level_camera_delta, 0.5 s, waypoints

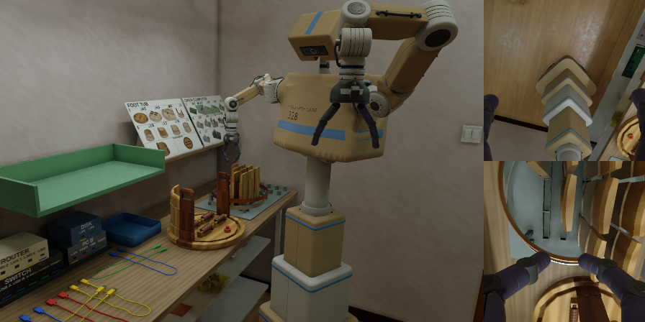R -50 452 1887, 1 100 1, 89 0 -46, 27, tips 0 -22 146, 0 21 146. L 262 155 868, 0 100 0, -99 0 12, 126, tips 0 75 146, 0 -74 147. Base. Camera 716, 1 24 97, 100 -2 0

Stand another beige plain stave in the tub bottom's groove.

R525528541499503501499t500500500i500500500 L499500500 B500500500
